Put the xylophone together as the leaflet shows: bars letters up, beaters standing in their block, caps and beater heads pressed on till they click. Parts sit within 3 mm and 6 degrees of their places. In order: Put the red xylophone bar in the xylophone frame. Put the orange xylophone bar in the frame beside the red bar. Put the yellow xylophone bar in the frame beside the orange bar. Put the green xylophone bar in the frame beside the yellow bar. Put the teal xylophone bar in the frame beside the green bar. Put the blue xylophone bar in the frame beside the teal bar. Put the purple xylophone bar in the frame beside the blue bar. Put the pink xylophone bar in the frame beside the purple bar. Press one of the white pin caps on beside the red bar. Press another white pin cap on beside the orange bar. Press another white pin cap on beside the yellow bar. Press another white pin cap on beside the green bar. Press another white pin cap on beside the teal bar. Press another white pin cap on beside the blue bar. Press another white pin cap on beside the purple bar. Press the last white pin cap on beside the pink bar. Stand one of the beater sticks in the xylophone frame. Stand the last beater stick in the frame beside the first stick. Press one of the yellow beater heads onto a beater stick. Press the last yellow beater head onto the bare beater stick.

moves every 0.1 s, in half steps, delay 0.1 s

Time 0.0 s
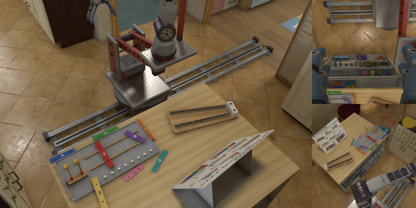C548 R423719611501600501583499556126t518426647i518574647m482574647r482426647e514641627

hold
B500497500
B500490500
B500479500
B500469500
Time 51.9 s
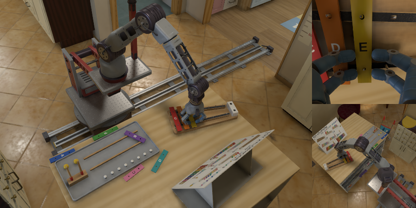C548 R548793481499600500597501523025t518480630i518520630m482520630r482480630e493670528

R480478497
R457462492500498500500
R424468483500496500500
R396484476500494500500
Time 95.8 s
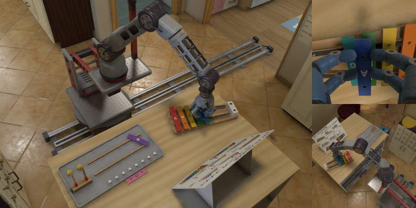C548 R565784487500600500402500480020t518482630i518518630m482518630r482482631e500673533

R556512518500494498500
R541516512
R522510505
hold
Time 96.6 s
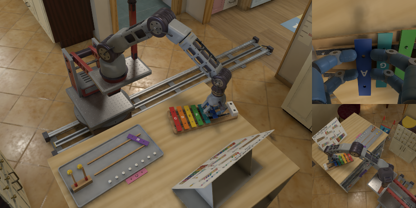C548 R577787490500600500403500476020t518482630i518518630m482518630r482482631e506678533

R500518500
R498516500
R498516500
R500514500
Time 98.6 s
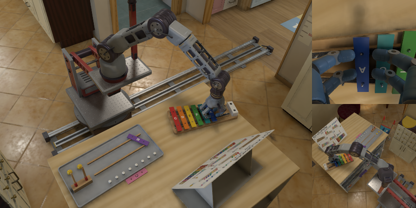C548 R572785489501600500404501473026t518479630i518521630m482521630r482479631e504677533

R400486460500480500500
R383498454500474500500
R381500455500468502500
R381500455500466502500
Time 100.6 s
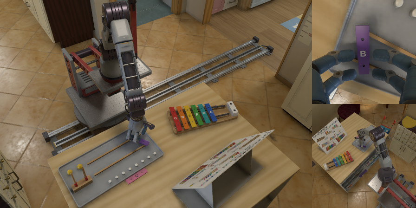C548 R478788452500600500456500410026t518479630i518521630m482521630r482479631e456660517

R498520502
R498526502500498500500
R499528504
R500528502
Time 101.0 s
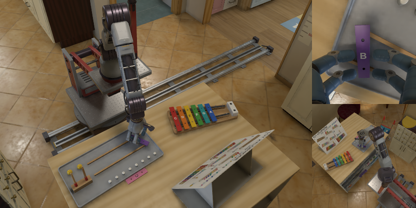C548 R478793453500600501457500410026t518479630i518521630m482521630r482479631e457662515

R500524500
R500522500
R500518500
R500510500
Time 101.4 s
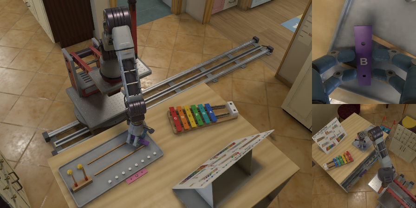C548 R478798453500600500457500410026t518479630i518521630m482521630r482479631e458664512

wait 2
Rt500502500i500499500m500499500r500502500
Rt500505500i500496500m500495500r500505500
Rt500505500r500505500
Ri500496500m500498500r500505500
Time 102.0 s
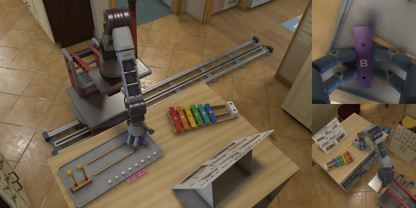C548 R478798453500600500457500410021t518482631i518519630m482519631r482482631e458664512

R500502500t500500499i500497499m500497498r500503498
Rt500502498i500495498m500494497r500505497
hold
Rm500495498
hold
R500502500
R500498500
R502488500
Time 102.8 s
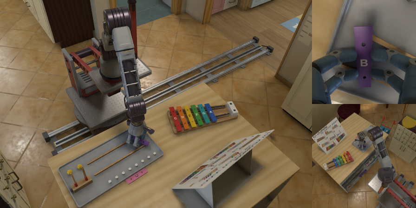C548 R478798453500600500457500410020t518482630i518518630m482518630r482482631e458664512

R508476503
R519472509498496500500t500503498i500494497m500494497r500507497
R532474515498488500500t500504498m500493497
R548480521500480500500i500493496m500492497r500508496
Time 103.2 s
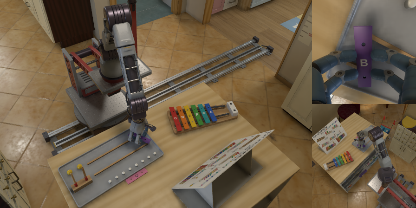C548 R482793455500600499461499408020t518482630i518518630m482518630r482482631e459662516

R557484524502476500500t500505498i500492496m500491496r500509496
R569486528502466500500t500505497i500491495r500510495
R579488531500458498500t500506497i500490495m500490495r500511494
R584490536500452498500i500489495m500489495r500512494
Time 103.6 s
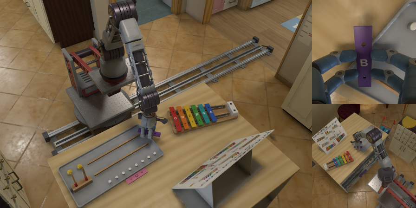C548 R497789461500600500484500401020t518482630i518518630m482518630r482482631e465661521

R586490536500446500500
R588490536500442500500
R588490536500438500500
R586490536500436500500
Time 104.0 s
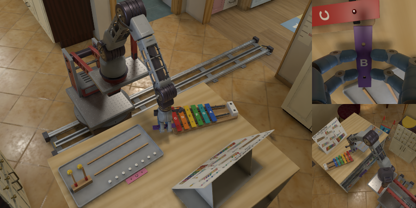C548 R515787469500600500527500404020t518482630i518518630m482518630r482482631e474661525

R586490536500436498500t500507496i500488493m500488494
R586490536500434498500
R586490536500432500500
R586492536500434500500
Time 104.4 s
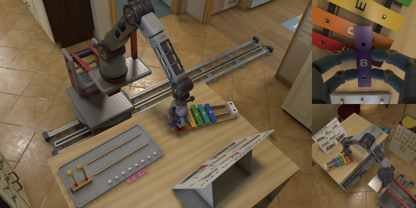C548 R534785477500600500570500429020t518482630i518518630m482518630r482482631e482663529

R586492538500436500500
R586492536500436498500
R586494536500438498500
R588496536500442500500
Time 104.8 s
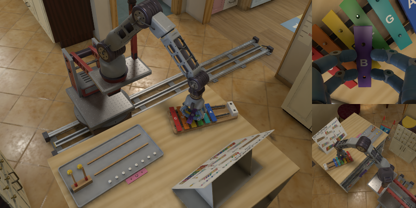C548 R553784484500600500595500470020t518482630i518518630m482518630r482482631e491667532

R588498538500444500500
R586500536500448500500
R584500536500454498500
R578504533500462498500
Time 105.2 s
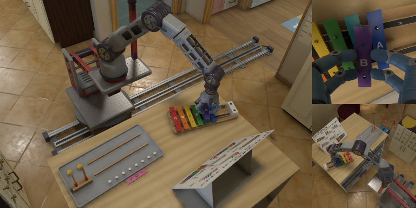C548 R574783493500600500599500512020t518482630i518518630m482518630r482482631e502674535

R571506530500470500500
R556512522500482500500
R538516515500492498500
R519510509
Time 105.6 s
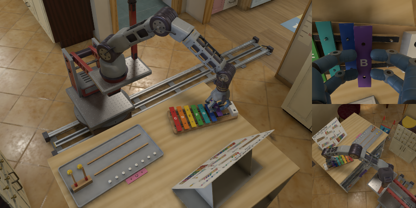C548 R585786498500600500597500524020t518482630i518518630m482518630r482482631e509680537

hold
R500500500
hold
hold
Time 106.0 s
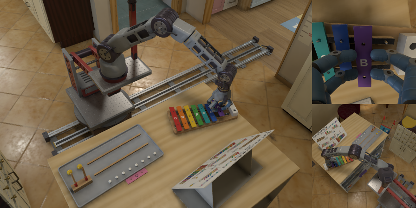C548 R585786498500600500597500524020t518482630i518518630m482518630r482482631e510680537

hold
R502506498
R503514496
R503518496
R500516498500502500500
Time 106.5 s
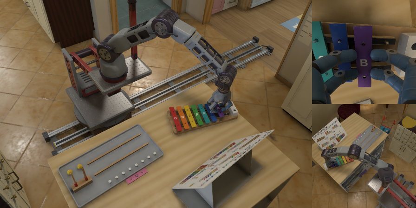C548 R585789497500600500597500524020t518482630i518518630m482518630r482482631e511682536

R500516500
R500514500
R500512500
R500508500
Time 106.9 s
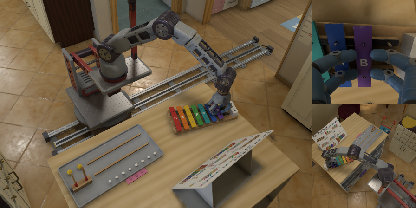C548 R585792497500600500597500523020t518482630i518518630m482518630r482482631e512683536

hold
R500502500
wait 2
Rt500505497i500491495m500491496r500510495
Rt500502499i500497499m500497499r500503499
Rt500499500i500501500m500501500r500499500
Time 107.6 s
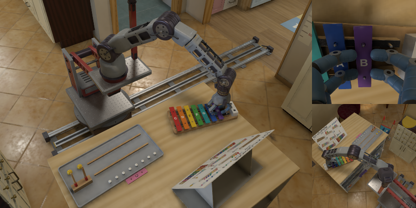C548 R585792497500600500597500523020t518482630i518518630m482518630r482482631e512683535

hold
Rt500498500i500501500r500498500
Rt500498500i500502500m500502500
Rt500498500r500498500
Rr500498500
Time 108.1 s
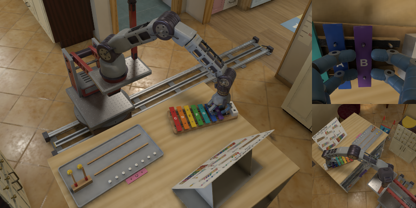C548 R585792497500600500597500523024t518480630i518520630m482520630r482481631e512683535

R500496500r500498500
R500482500t500499500
R500464500
R500458500
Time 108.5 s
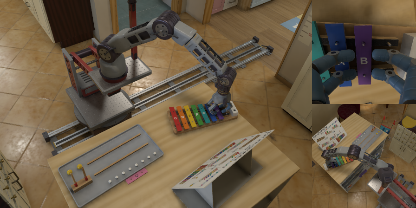C548 R585789497500600500597499523026t518479630i518520630m482520630r482479631e511682536

R500462500
R500478500
Ri500501500
Rm500501500
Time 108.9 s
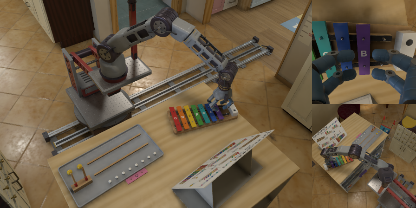C548 R585783497500600500597500523027t518479630i518521630m482521630r482479631e509680537

hold
R497500495t500499500i500502500m500502500r500498500
R482500481t500495500i500505500m500505500r500495500
R467500463t500492501i500508500m500508500r500492500
R451500445500506500500t500490503i500510502m500511502r500490502
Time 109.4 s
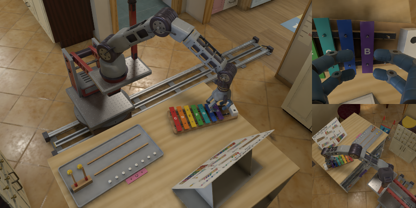C548 R582783493501600500597499523036t518474630i518525630m482525631r482474631e507679535

R441500433500512500500t500489507i500511507m500512507r500489507
R437500429498518500500t500490510i500512511m500512511r500488511
R437500429498520500500t500490512i500510512m500507511r500493511
R435500429498520500500t500490509i500511509m500510509r500489509
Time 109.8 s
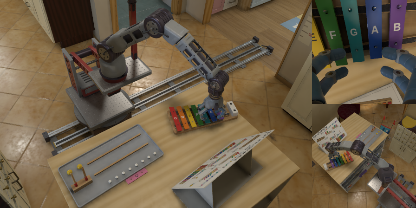C548 R567783476501600499600499510068t518458644i518542643m482541643r482459643e500676528

R435500429498522500500t500489505i500510505m500511505r500489505
R435500429498524498500t500489501i500511502m500512502r500488502
R435500427498526498500t500489500i500511500m500511500r500489500
R435500427498528500500t500489500i500511500m500511500r500489500
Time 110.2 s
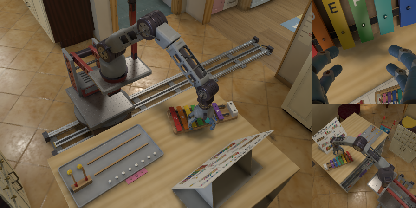C548 R553783461502600498600498491096t518444647i518556647m482555646r482445646e493675521

R437500429498528500500t500489500i500511500m500511500r500489500
R437500429500528498500t500489500i500511500m500511500r500489500
R435500429500528498500t500488500i500511500m500511500r500489500
R435500429498530500500t500491500i500510500m500510500r500490500
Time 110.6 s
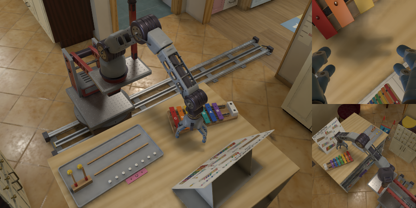C548 R540783447503600498596497472122t518431647i518568647m482568646r482432647e486676513

R435500429498530500500
R435502429498530498500i500502500
R437500429498528498500
R437500429498528498500
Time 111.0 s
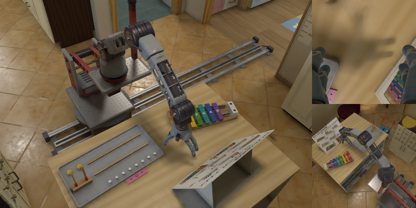C548 R526783431503600496587495452126t518426647i518574647m482574646r482426646e480679506

R435500429498528498500
R435498429498526498500
R437500429498526498500
R435502429498524498500
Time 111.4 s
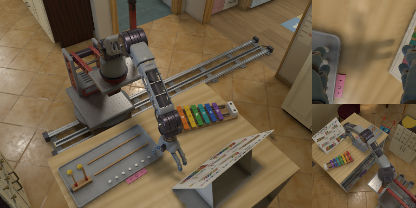C548 R511783414504600494574493433126t518426647i518574647m482574646r482426647e473684498

R435500429498522498500
R435500429500522498500
R437502429500520498500
R442510434498516498500
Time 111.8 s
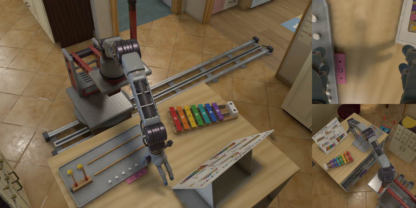C548 R499783400505600494564492423126t518426647i518574647m482574646r482426647e466692489

R449518443498512500500
R461524458500508500500
R476526472
R488516486
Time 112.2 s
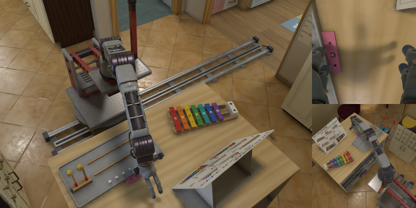C548 R490788390505600494559492420126t518426647i518574647m482574646r482426647e462701482

hold
hold
hold
R500508498
R502514498
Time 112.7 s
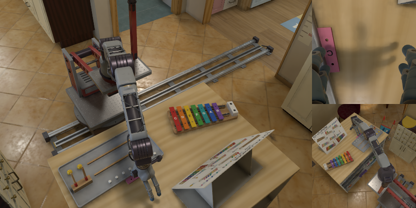C548 R489789390505600493559492420126t518426647i518574647m482574646r482426647e462702482

R502518498
R500518498
R500520498
R500518498
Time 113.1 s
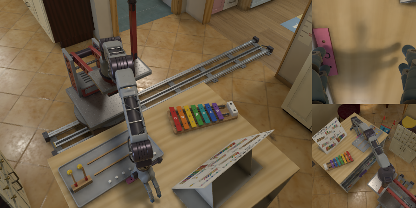C548 R490793389505600493559492420126t518426647i518574647m482574646r482426647e463704481

R500518500
R500514500
R500508500
hold
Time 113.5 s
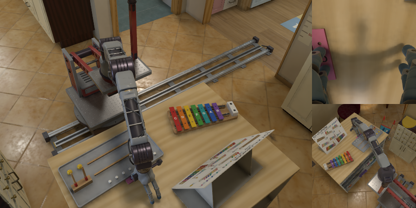C548 R490796389505600493559492420126t518426647i518574647m482574646r482426646e463706480

hold
R503506496
R505504493t500501500
R507504491
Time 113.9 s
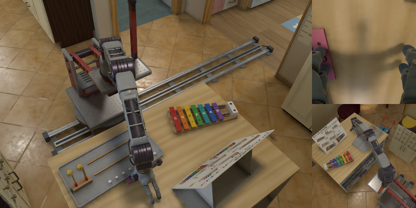C548 R490796389505600494559493420126t518425646i518574647m482574646r482425646e463707480

R510504489r500503501
R510504487t500502501
R510504485t500503501
R512504486t500503501r500503501
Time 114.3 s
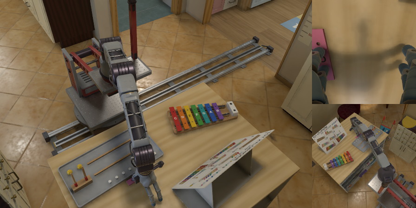C548 R492796386505600494559492420126t518425646i518574647m482574646r482425646e464712478

R512504486
R512504486t500503502r500504502
R512504487
R512504487
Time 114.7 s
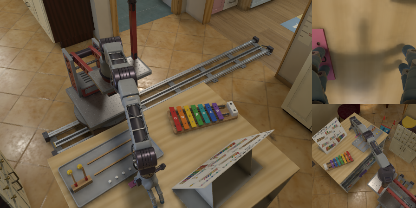C548 R494796383504600494559493420126t518425646i518574647m482574646r482425646e465718476

R510504487t500504501
R510504487
R510504489
R510504489
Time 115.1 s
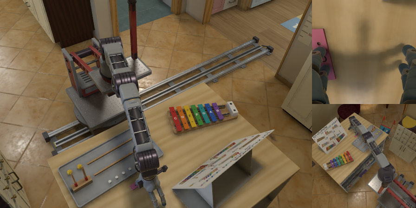C548 R495796381504600494559493420126t518426647i518574647m482574646r482426647e466724475

R507504491r500503501
R505504493
hold
R503498496t500502501r500503501
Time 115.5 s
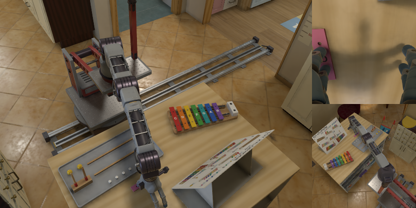C548 R496796380504600494559493420126t518427647i518574647m482574646r482426647e467728474

R502490498
R500476498
R500466498t500499499r500499499
R500476498t500498499r500498499
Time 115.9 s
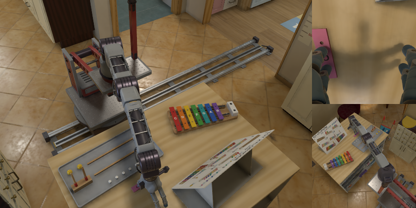C548 R497792380505600493559492420126t518429648i518574647m482574646r482429648e467727474

Rt500498499r500497499
hold
Rt500499500
Rt500502500i500498500m500498500r500502500
R497498504t500506500i500495500m500494500r500506500
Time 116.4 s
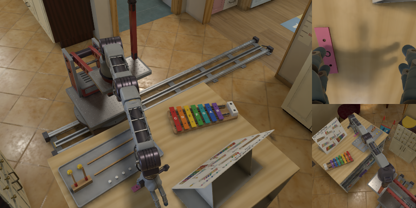C548 R497790380505600493559492420126t518426647i518574647m482574646r482426646e467727474

R497496506t500509500i500492500m500492500r500509500
R495494505t500510500i500490500m500490500r500510500
R495496507t500509500i500490500m500490500r500510500
R495494509t500507500i500490500m500490500r500510500
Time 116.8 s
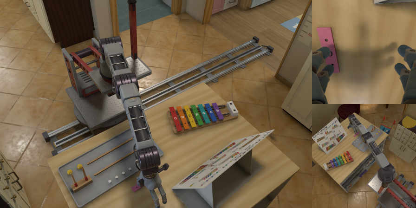C548 R496789381505600493559492420110t518438647i518563647m482563647r482437647e466721476

R495496509t500505500i500490500m500490500r500510500
R493498509t500505500i500489500m500489500r500511500
R493498509t500506500i500489500m500489500r500511500
R492500511t500507500i500489496m500489496r500511495
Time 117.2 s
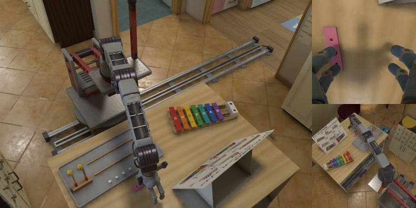C548 R494789383505600493559492420087t518446647i518549647m482549647r482452647e465715477

R490498513t500508500i500489491m500489491r500511490
R490498513t500508499i500489488m500489487r500511487
R490498513502500502500t500508495i500490488m500490488r500510489
R490500515504500503500t500508491i500490492m500490492r500510493
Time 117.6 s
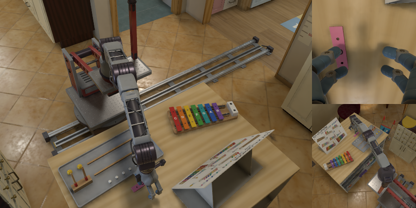C548 R492789386505600494559492420060t518457645i518533635m482533634r482467634e464709479

R490500515504500503500t500509489i500490496m500490497r500510497
R490500515503500505500t500509489i500491499m500494499r500506499
R490500513503500505500t500510493i500495500m500495500r500505500
R490502513504500503500t500508496i500496500m500496500r500504500
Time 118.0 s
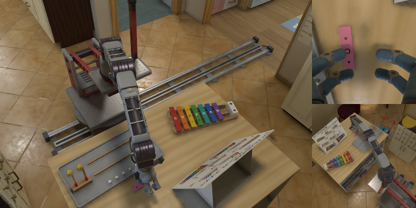C548 R490788389502600496559495419040t518468633i518524631m482525631r482475631e464706480

R490502513504500503500t500507499
R492502511504500503500t500505500
R492502511i500499499r500501499
R492502511502500502500t500504498i500496498m500496498r500504498
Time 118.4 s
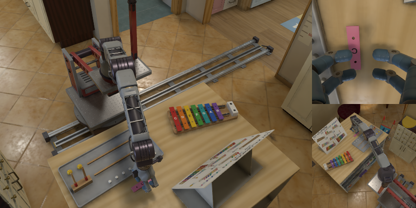C548 R488789391501600498559498419029t518476631i518521631m482521631r482479631e463704481

R493502509t500501500i500501500m500499500r500501500
R495504507502500500500t500501500i500501501m500501500r500499501
R493504507502500500500i500502501m500502501r500498501
R495506507
